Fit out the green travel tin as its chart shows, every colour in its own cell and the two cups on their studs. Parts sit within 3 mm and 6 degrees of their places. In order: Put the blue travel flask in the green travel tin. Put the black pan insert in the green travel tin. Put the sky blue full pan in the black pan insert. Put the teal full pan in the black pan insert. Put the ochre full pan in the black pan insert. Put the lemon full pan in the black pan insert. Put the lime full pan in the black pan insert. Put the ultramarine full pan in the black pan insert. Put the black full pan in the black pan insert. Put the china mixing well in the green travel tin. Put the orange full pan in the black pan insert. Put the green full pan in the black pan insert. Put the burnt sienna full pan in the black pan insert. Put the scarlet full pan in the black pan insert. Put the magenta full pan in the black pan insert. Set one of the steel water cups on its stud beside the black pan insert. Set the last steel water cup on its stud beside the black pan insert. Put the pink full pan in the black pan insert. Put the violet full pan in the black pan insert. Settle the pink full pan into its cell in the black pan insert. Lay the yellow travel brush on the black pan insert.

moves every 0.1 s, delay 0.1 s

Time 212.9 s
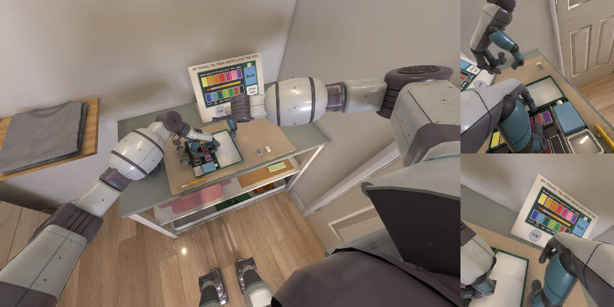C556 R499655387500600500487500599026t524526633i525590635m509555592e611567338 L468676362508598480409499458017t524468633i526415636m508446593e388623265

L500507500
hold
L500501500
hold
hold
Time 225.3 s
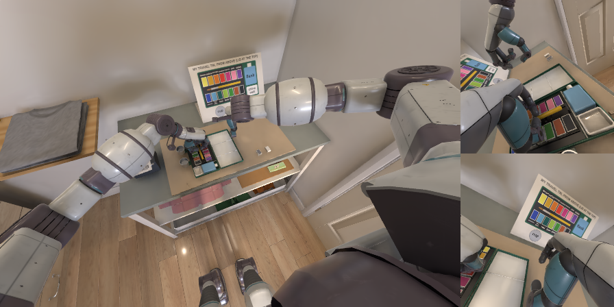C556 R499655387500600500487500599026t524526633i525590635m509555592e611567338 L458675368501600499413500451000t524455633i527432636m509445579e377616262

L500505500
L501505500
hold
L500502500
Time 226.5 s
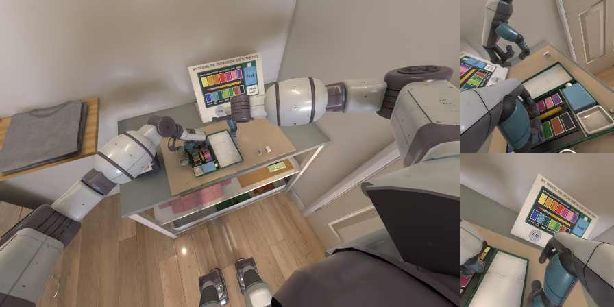C556 R499655387500600500487500599026t524526633i525590635m509555592e611567338 L458677368501600499413500451000t524456633i527431636m509446579e377617262

Lt500504500i500496500
Li499495500
Lt500502500
Lt500499500i500498500
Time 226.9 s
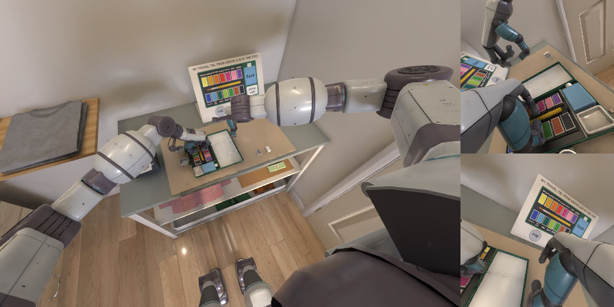C556 R499655387500600500487500599026t524526633i525590635m509555592e611567338 L458677368501600499413500451003t524460633i527427636m509446579e377617262

L500499500t500499500
L500495500
L498490499500499500500i500498500m500500504
L493484494500493500500i499499500m500500507
L485479488500486500500m500500507
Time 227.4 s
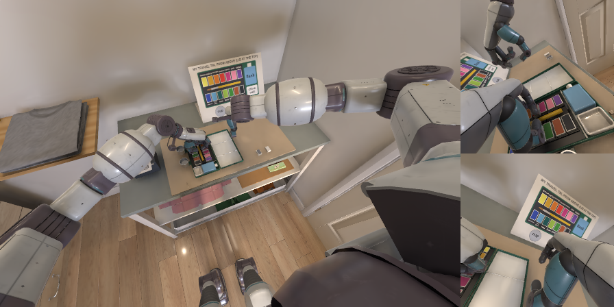C557 R499655387500600500487500599026t524526633i525590635m509555592e611567338 L457675368501600499413500450003t524459633i527425636m509446579e377617261

L476475479500478500500m500500508
L469473473500472500500m500500507
L463472469500467500500m500500506
L461471468500464501500
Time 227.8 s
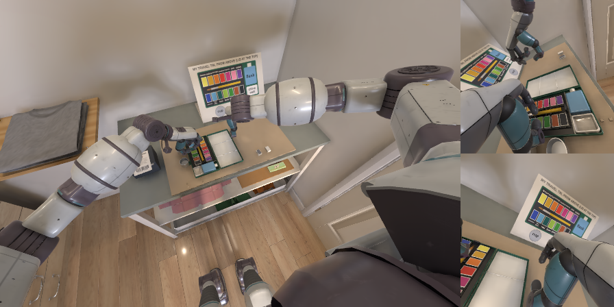C557 R499655387500600500487500599026t524526633i525590635m509555592e611567338 L450666362501600499427500431003t524459633i526425636m509446588e367615249

L463472469500465501500
L468475473501470501500
L477483481500478501500
L486489488499486501500
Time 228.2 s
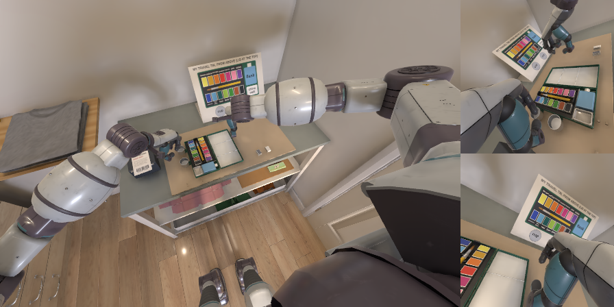C556 R499655387500600500487500599026t524526633i525590635m509555592e611567338 L435655349501600500469500405003t524459633i526425636m509446592e359614230

L493495495499493501500
L498499498
hold
L500500500
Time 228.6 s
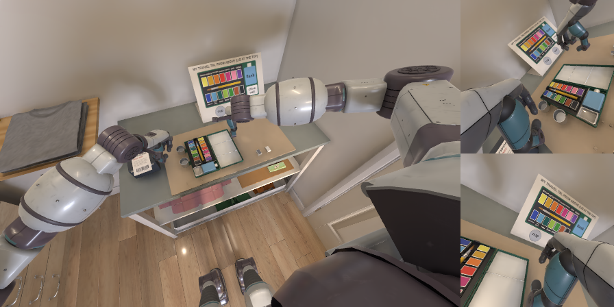C556 R499655387500600500487500599026t524526633i525590635m509555592e611567338 L429650344501600500487500401003t524459633i526425636m509446593e358614226

hold
hold
hold
hold
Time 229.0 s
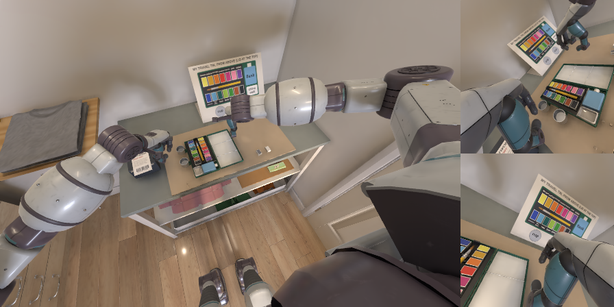C556 R499655387500600500487500599026t524526633i525590635m509555592e611567338 L429650345501600500487500401003t524459633i526425636m509446593e358614227

hold
hold
hold
hold
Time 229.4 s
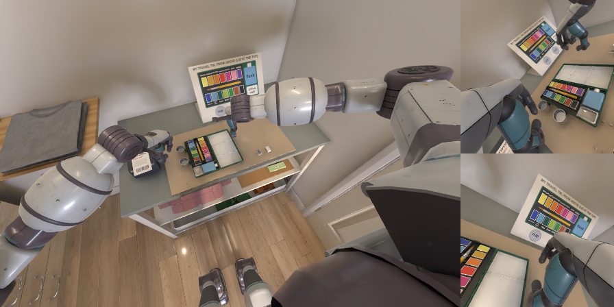C556 R499655387500600500487500599026t524526633i525590635m509555592e611567338 L429650344501600500487500401003t524459633i526425636m509446593e358614227

done
